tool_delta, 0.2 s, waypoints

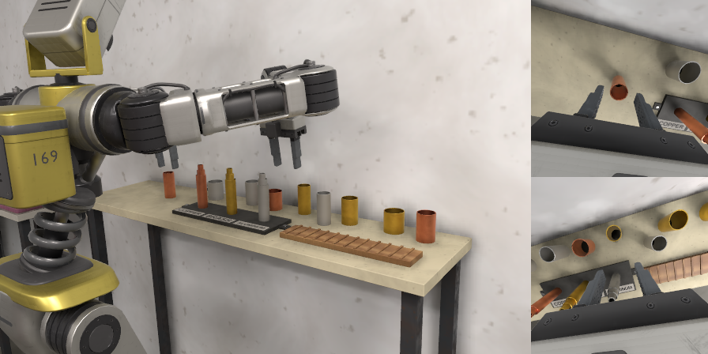R 45 240 1205, 10 99 12, 75 0 -66, 53. L -315 286 1481, 7 99 8, 78 0 -62, 54. Base. Camera 393, -1 22 97, 100 4 0

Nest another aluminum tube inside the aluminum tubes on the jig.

R512551514499496498500 L500500500
